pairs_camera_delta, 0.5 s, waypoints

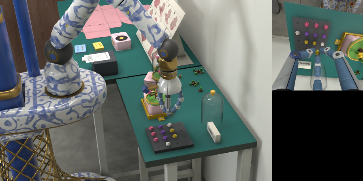R 123 74 1670, 6 85 53, 17 -53 83, 12, tips 0 -14 146, 12 7 147, -13 7 146. Base. Camera 1053, -5 -85 -53

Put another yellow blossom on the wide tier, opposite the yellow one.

position x=-25 y=-84 z=+45 rotation rx=+1.4 ry=+18.7 rz=+12.2 grip=-12 thumb thumb_x=+0 thumb_y=+3 thumb_z=-1 index index_x=-5 index_y=-2 index_z=-2 middle middle_x=+3 middle_y=-3 middle_z=-1 | base forward=+0 left=+0 turn_left=+0.0
